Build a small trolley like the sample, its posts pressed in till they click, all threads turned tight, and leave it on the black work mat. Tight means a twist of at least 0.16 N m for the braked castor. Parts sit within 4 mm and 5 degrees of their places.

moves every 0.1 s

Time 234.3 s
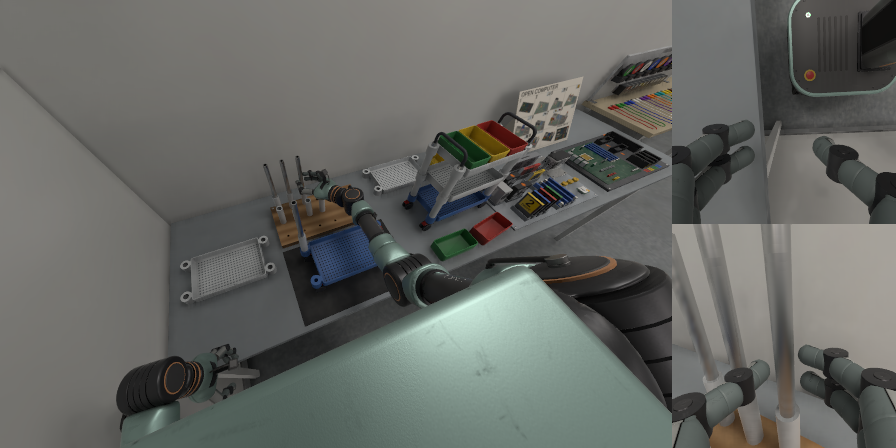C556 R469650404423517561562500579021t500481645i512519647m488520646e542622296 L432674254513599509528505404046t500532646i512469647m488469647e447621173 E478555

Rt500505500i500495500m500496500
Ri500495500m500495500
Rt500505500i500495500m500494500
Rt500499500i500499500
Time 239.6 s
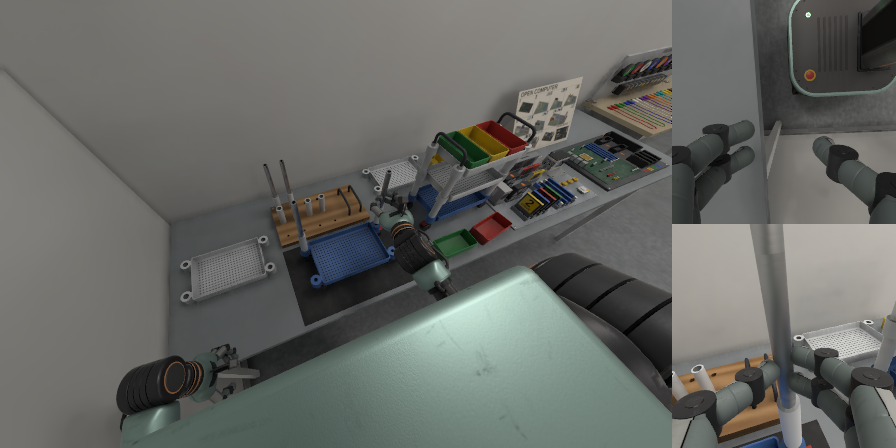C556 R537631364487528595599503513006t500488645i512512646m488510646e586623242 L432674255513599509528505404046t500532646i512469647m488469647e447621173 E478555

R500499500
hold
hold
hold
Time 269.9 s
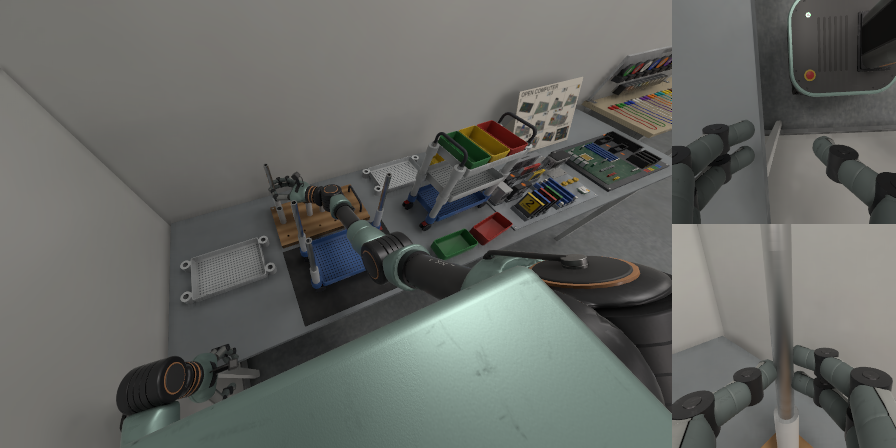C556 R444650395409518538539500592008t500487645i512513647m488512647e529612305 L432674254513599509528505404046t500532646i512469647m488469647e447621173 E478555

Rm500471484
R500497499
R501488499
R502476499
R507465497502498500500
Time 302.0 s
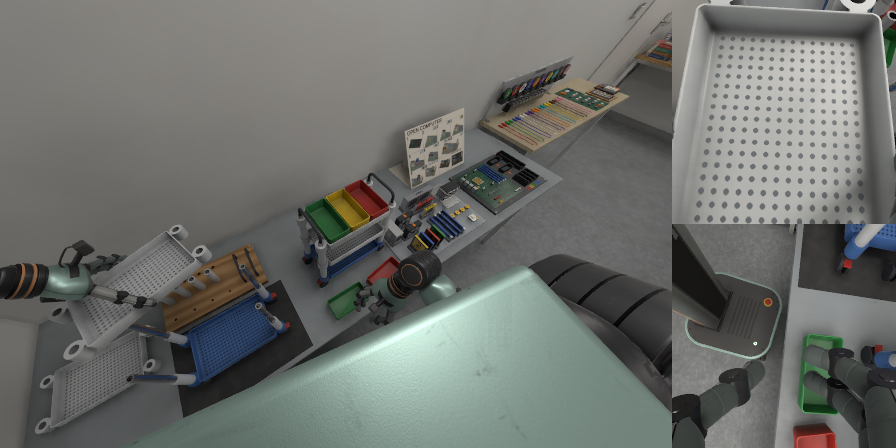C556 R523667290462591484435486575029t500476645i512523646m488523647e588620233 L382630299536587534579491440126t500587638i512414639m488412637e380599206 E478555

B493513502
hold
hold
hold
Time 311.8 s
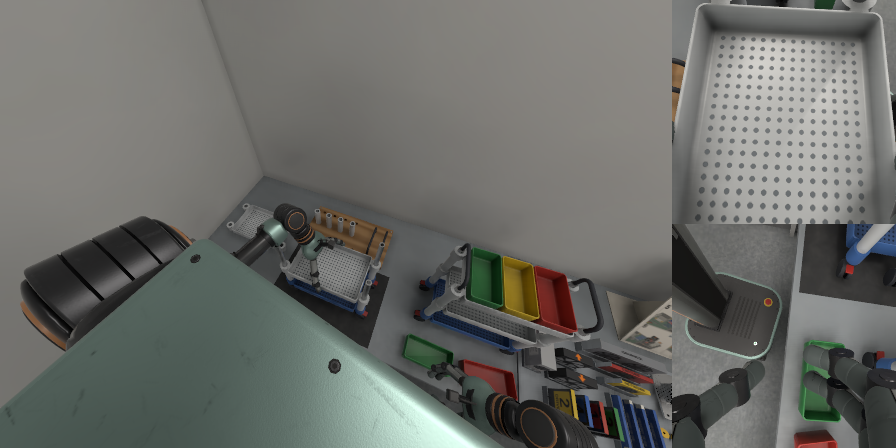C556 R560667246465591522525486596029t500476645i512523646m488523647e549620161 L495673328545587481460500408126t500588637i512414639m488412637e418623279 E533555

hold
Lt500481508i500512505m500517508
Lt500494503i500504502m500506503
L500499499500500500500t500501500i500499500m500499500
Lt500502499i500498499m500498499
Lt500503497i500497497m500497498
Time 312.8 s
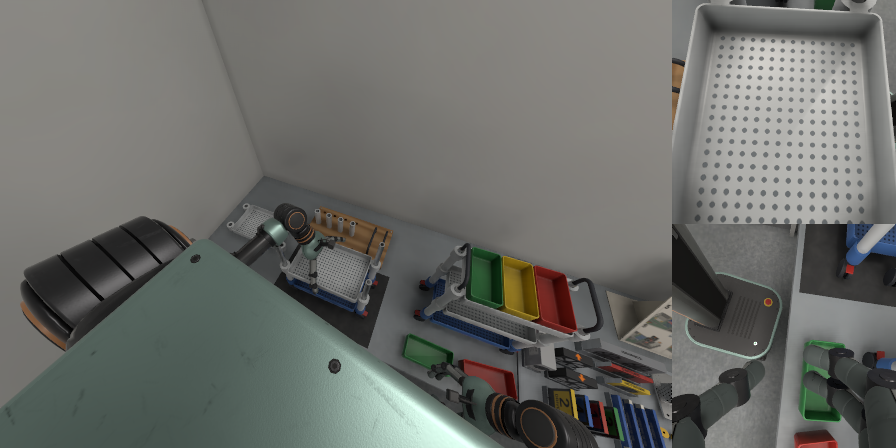C556 R560667247465591522525486596029t500476645i512523646m488523647e549620161 L495673329545587481460500408126t500601627i512400630m488398629e418623279 E533555

hold
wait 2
L500498499
L500488499
L500477499t500496504i500505503m500505503
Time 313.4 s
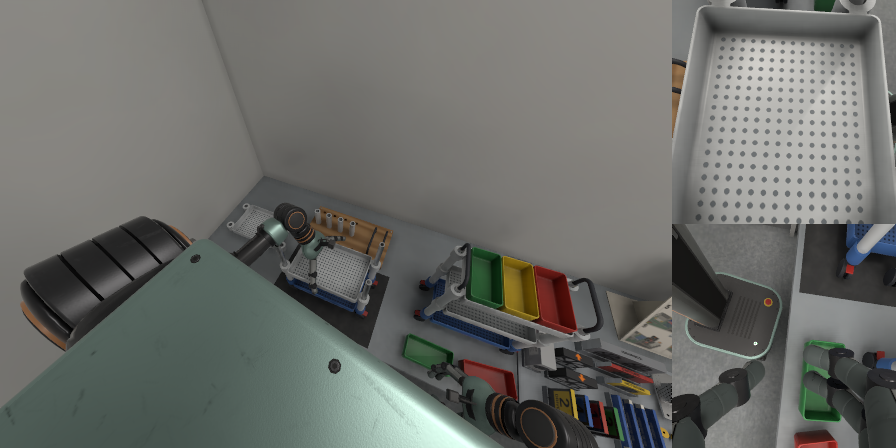C556 R560667247465591522525486596029t500476645i512523646m488523647e549620161 L495672328545587481461500408126t500602626i512398629m488397628e418623279 E533555

L502471502500499500500t500488510i500513508m500514508
L506472505500498500500t500488510i500513508m500513508
L510479510500496500500t500488510i500512508m500512508
L513486512500495500500t500489508i500511507m500511507
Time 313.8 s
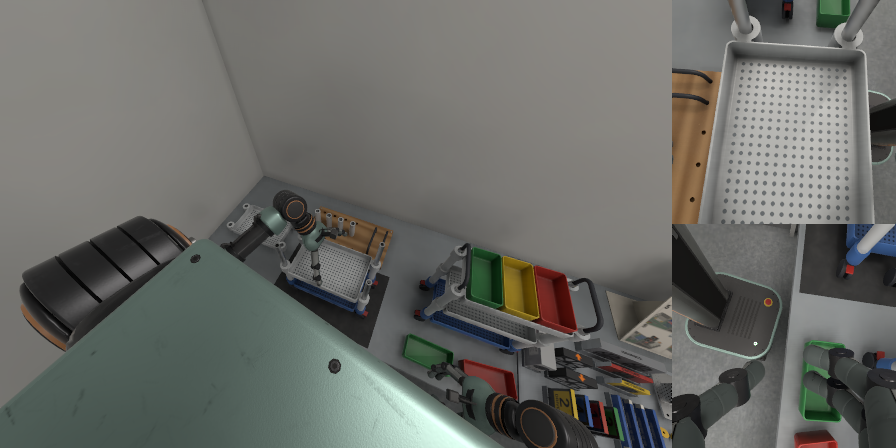C556 R560667247465591522525486596029t500476645i512523646m488523647e549620161 L498661331545588482463500407126t500590636i512411637m488410637e417622284 E533555

L514491514500494500500t500489508i500512508m500513508
L514492515500494500500t500487508i500512508m500513508
L513493516500494499500t500488505i500511505m500511505
L512494517501495499500t500489503i500513503m500511503
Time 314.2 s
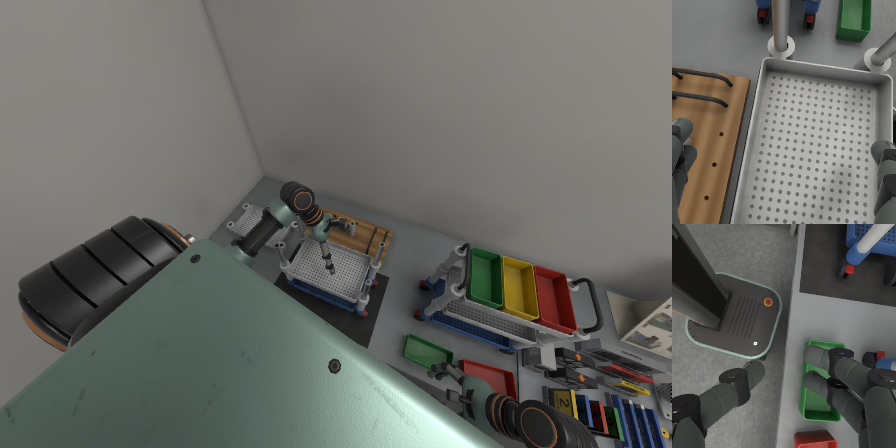C556 R560667247465591522525486596029t500476645i512523646m488523647e548620161 L503658337547587486471500404126t500576645i512424646m488424645e424624288 E533555

L511495518501495499500i500513501m500511501
L510497518500495500500i500512500m500513500
L509498519500495499500t500498500i500512500m500512500
L508498519500495499500t500493500i500512500m500512500
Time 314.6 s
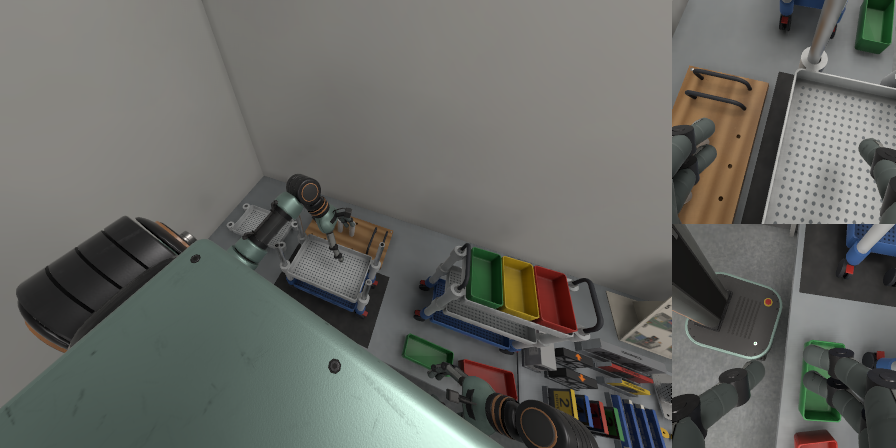C556 R560667246465591522525486596029t500476645i512523646m488523647e548620161 L508657345548587489478500402113t500569646i512440647m488440646e431625291 E533555

L506499521500495499500t500490499i500512500m500512500
L504500520500495499500t500490499i500512500m500512500
L502501521501495498500t500491499i500512500m500512500
L501501521501494498500t500491500i500512500m500512500
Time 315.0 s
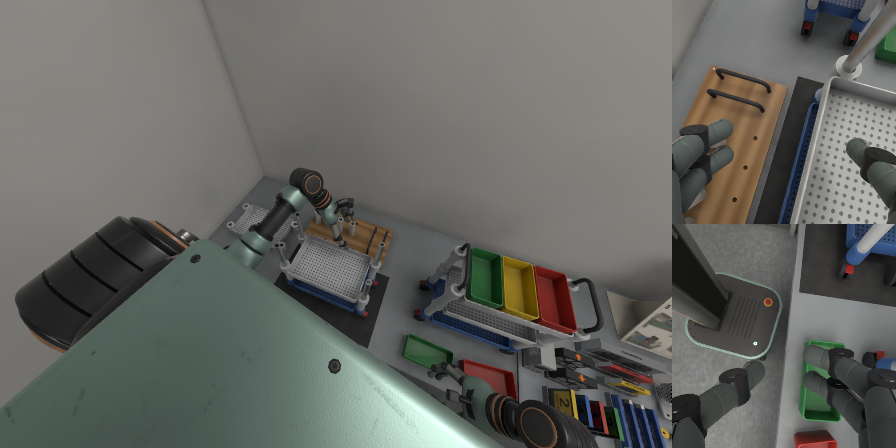C556 R560667246465591522525486596029t500476645i512523646m488523647e548620161 L510657354551586493485501401087t500558645i512454647m488453646e434625296 E533555

L499503520500495498500t500491500i500512500m500512500
L497503520500495497500t500490500i500512500m500512500
L495504520501495497500t500490500i500512500m500512500
L493505520501494497500t500490500i500505500m500505500
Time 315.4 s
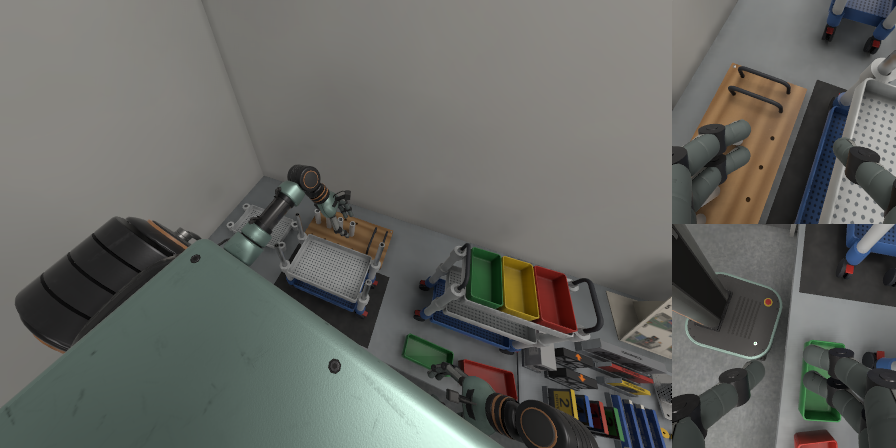C556 R560667246465591522525486596029t500476645i512523646m488523647e548620161 L509659363554584497492501400062t500547645i512468647m488467647e433623300 E533555

L491506518501494497500t500490500i500505500m500505500
L490506516500494498500t500488500i500503500m500504500
L493503509t500488500
Lt500497500i500504500m500503500
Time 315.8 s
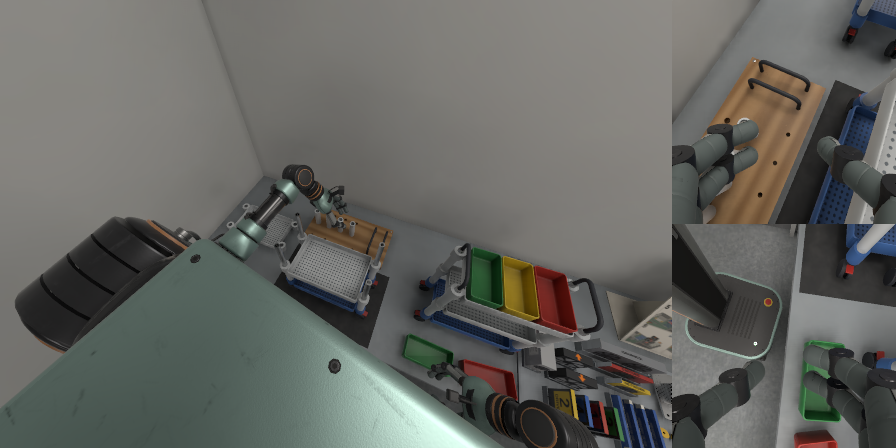C556 R560667246465591522525486596029t500476645i512523646m488523647e549620161 L506661370556583501499501400044t500533645i512472647m488472647e431621302 E533555

L500499499501500499500t500490498i500509498m500509498
Lt500498500i500502500m500501500
Lt500488497i500506498m500507498
L499499500t500500501i500495501m500496501
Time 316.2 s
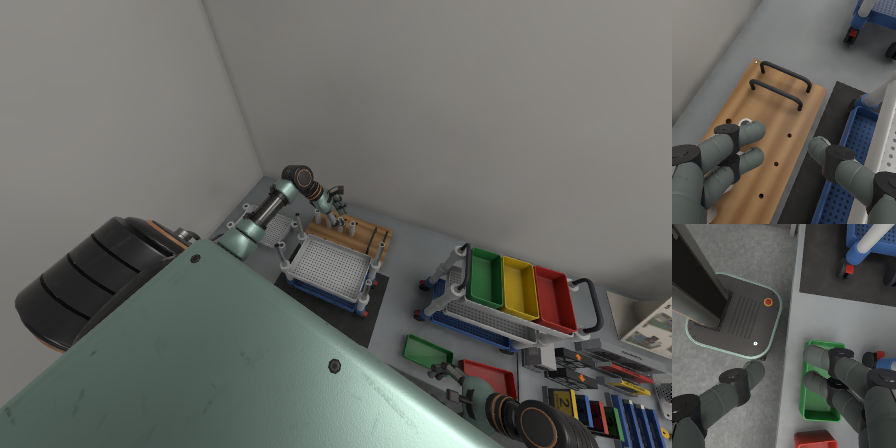C556 R560667246465591522525486596029t500476645i512523646m488523647e549620161 L506661370557582501499502400033t500527645i512477646m488477646e430621302 E533555

L495502506500498499500
L490504512500495498500i500495501
L486507514500494498500
L485508513501494497500t500501500
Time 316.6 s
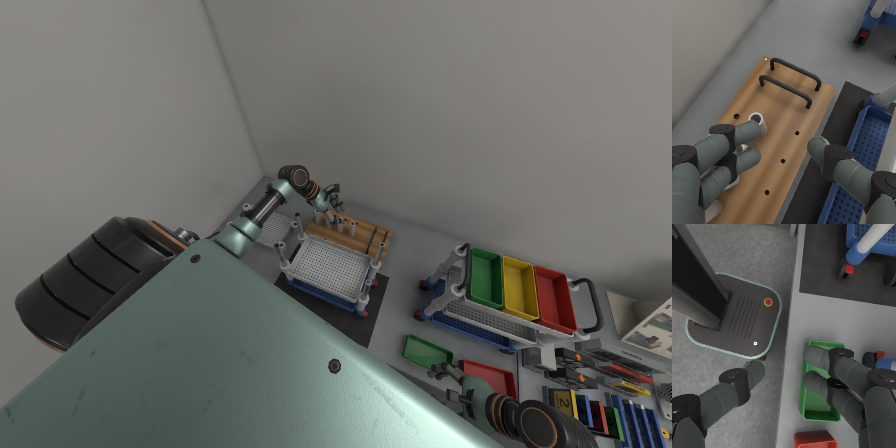C556 R560667246465591522525486596029t500476645i512523646m488523647e548620161 L503663373558581503504502400036t500527645i512474647m488474647e428620303 E533555

L484508513501494497500
L484508513501494497500
L484508511501494497500
L483509510501494497500
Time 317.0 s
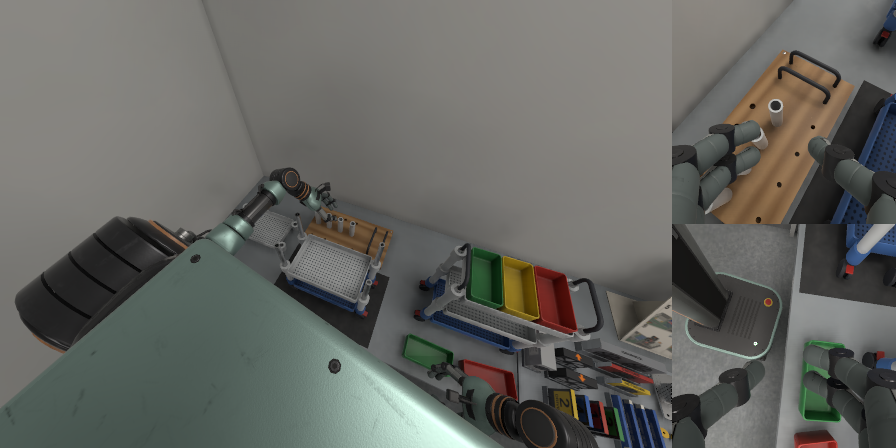C556 R560667246465591522525486596029t500476645i512523646m488523647e549620161 L496667380561578510513502401038t500528645i512473647m488474647e423617304 E533555

L483508509501493497500
L483508509501493497500
L482509508501493497500
L481510508501494497500
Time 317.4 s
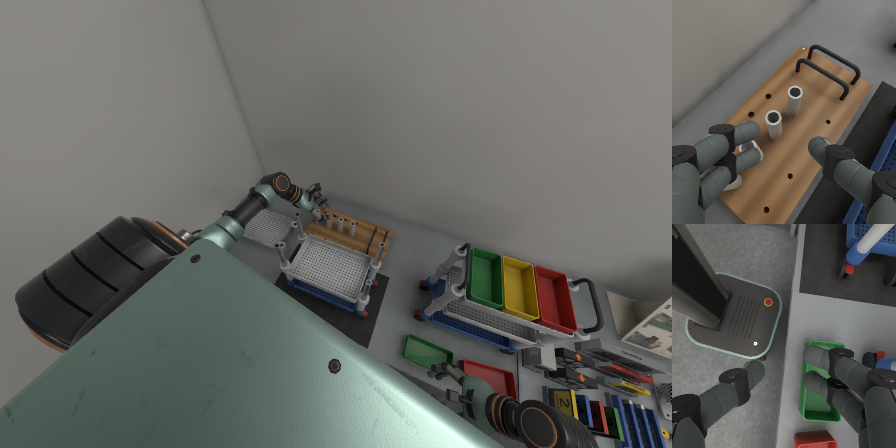C556 R560667246465591522525486596029t500476645i512523646m488523647e549620161 L489671384563576516522502403038t500528645i512473647m488474647e419616303 E533555

L482510507501493497500
L483510507501493498500
L483511506501493498500
L483511506501493497500
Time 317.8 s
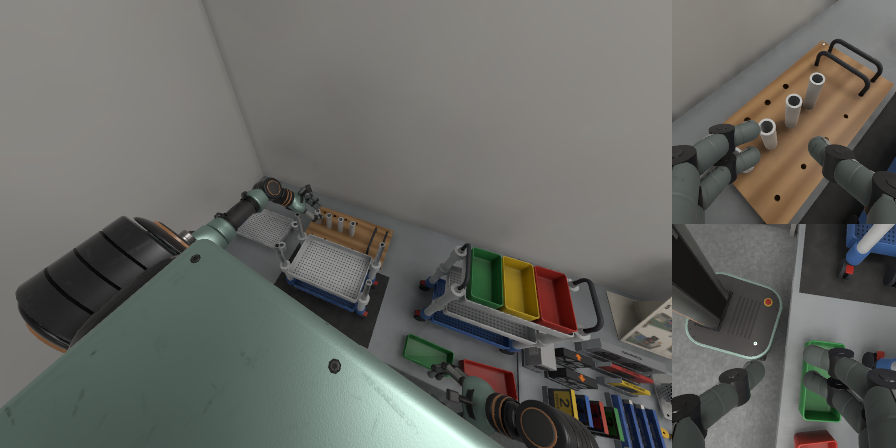C556 R560667246465591522525486596029t500476645i512523646m488523647e549620161 L482675387564573523532502405038t500528645i512473647m488474647e416614302 E533555

L483512506501492497500
L484513506501491497500
L486513506501491497500
L487514506501492497500
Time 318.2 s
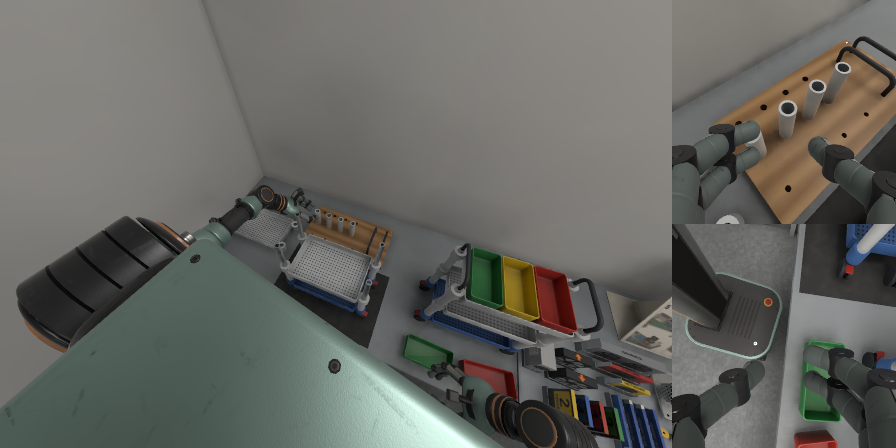C556 R560667246465591522525486596029t500476645i512523646m488523647e549620161 L476681390564570532543502410038t500528645i512473647m488474647e415614300 E533555

L490514506501492497500
L492514506501492497500
L496513505501492498500
L498511504501493498500
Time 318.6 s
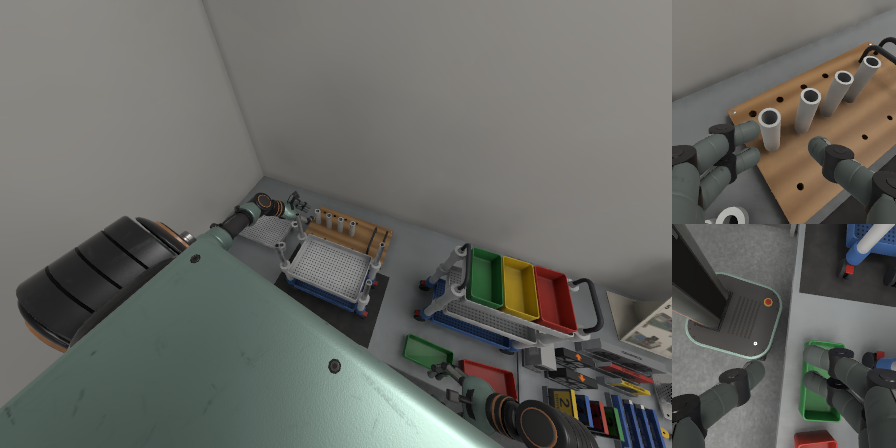C556 R560667246465591522525486596029t500476645i512523646m488523647e549620161 L472687393563567539552501415038t500528645i512473647m488474647e417616300 E533555

L500509503501494498500
L500508503501495499500
L500507503501496499500
L501505502501497499500
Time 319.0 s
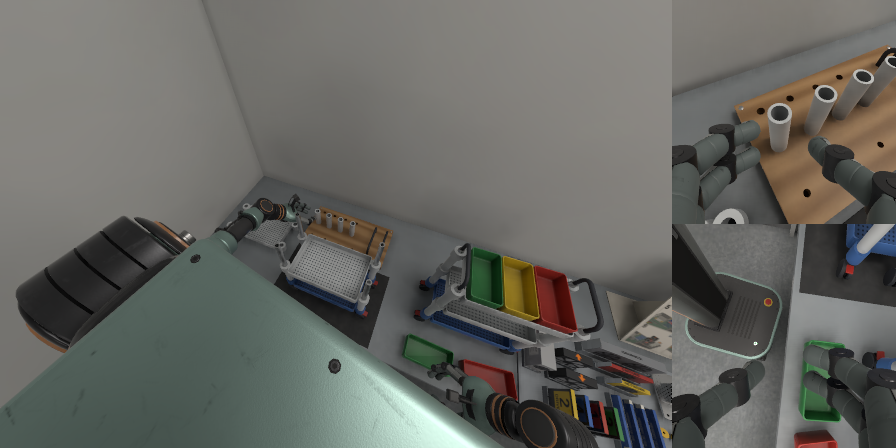C556 R560667246465591522525486596029t500476645i512523646m488523647e549620161 L472691395562565545559500419038t500528645i512473647m488474647e420618300 E533555

L500503500
hold
L500499499
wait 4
L500499500
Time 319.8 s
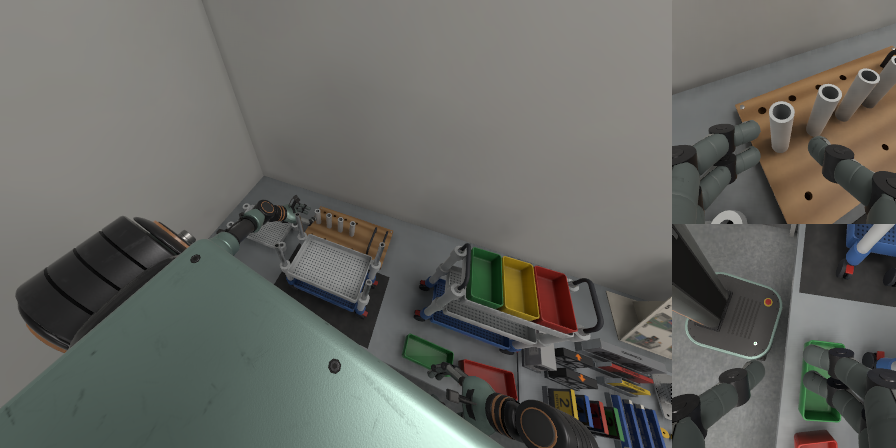C556 R560667246465591522525486596029t500476645i512523646m488523647e549620161 L472692396561565546560500420038t500528645i512473647m488474647e421618300 E533555

hold
hold
hold
L505503503
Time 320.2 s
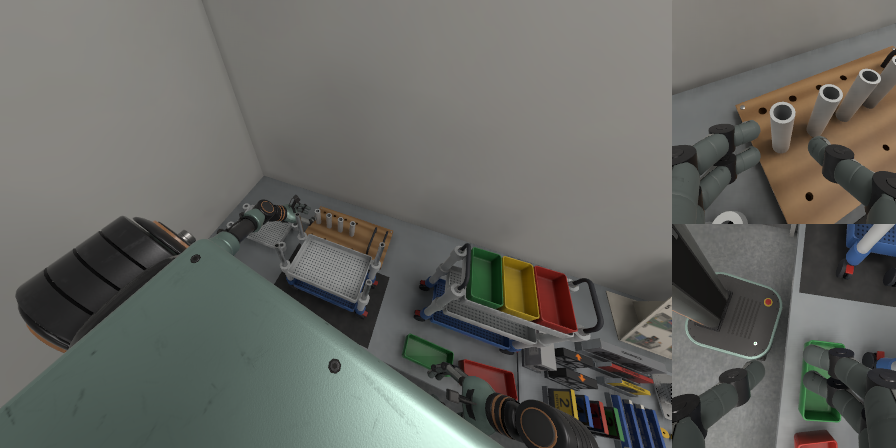C556 R560667246465591522525486596029t500476645i512523646m488523647e549620161 L472692396561565546560500420038t500528645i512473647m488474647e421618300 E533555

L509507507
L512510510
L512511510
L511510508
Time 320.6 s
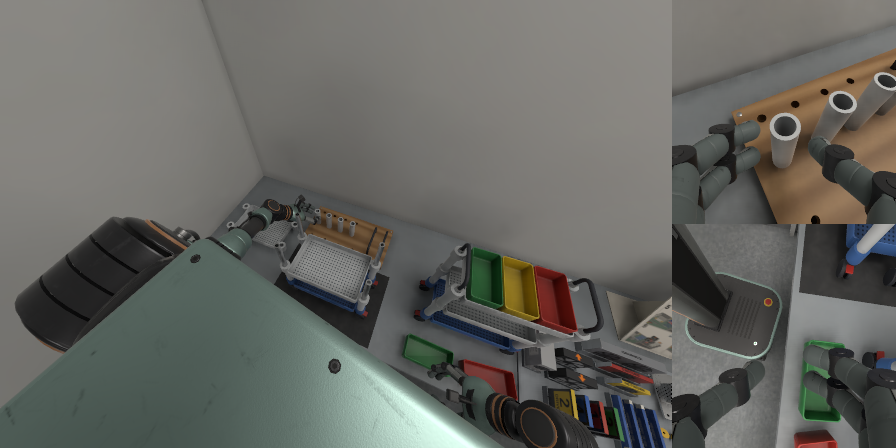C556 R560667246465591522525486596029t500476645i512523646m488523647e549620161 L476696400561564546560500420038t500528645i512473647m488474647e429619305 E533555

L509508506
L506505503
L502501500
hold
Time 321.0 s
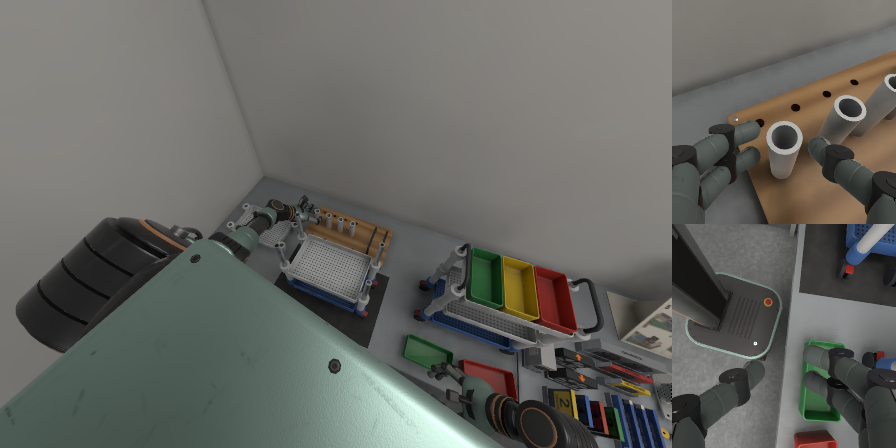C556 R560667246465591522525486596029t500476645i512523646m488523647e548620161 L479699401561564546560500420038t500528645i512473647m488474647e434619308 E533555

Lt500496500i500504500m500504500
Lt500488500i500512500m500511500
Lt500495499i500504499m500504499
Lt500498500i500502500m500502500
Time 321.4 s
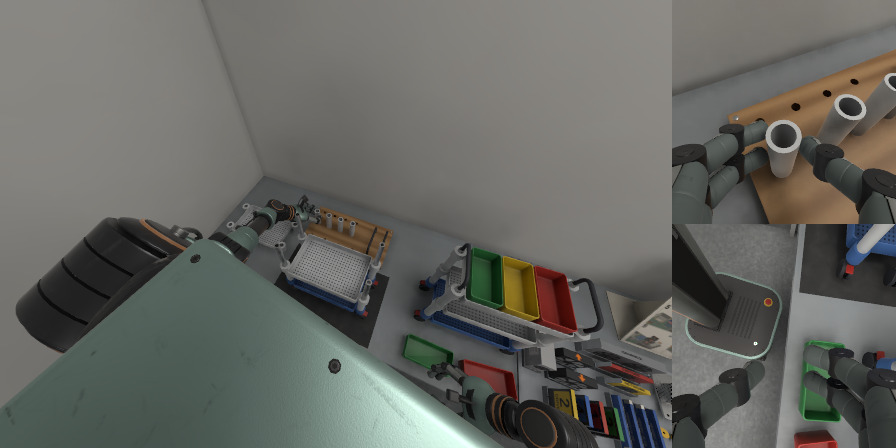C556 R560667246465591522525486596029t500476645i512523646m488523647e549620161 L479699402561565546560500420023t500520645i512480646m488480646e434619308 E533555

Lt500498500i500502500m500502500
Lt500491497i500508498m500507498
Lt500498500i500503500m500503500
Lt500498500
